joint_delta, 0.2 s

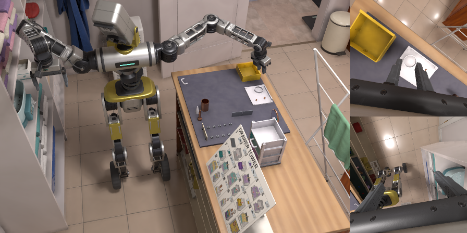R joints 2 136 25 94 -40 105 -159, 322 -336 458, 0 0 -100, 0 -100 0, 110. L joints 74 124 -86 79 86 -76 71, 70 750 160, -11 25 -96, 91 41 0, 30. Torso joints 460. Base. Camera 1616 -42 1547, -67 13 -73, 19 98 -1

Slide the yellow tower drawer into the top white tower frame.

L485493475451490488645500 B500500500
